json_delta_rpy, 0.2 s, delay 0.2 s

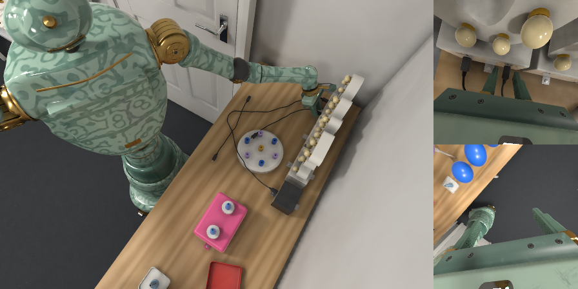R 470 -543 469, 0 0 -100, 0 -100 0, 110. L 293 773 48, 44 24 -87, 50 -87 1, 32. Base. Camera 646 97 1102, -37 17 -91, 47 88 -2

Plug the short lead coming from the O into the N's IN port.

{"left": {"position": {"x": -7.3, "y": -4.8, "z": 16.8}, "rotation": {"roll": 0.0, "pitch": 0.1, "yaw": -0.5}}, "base": {"forward": -0.2, "left": -0.2, "turn_left": 0.0}}
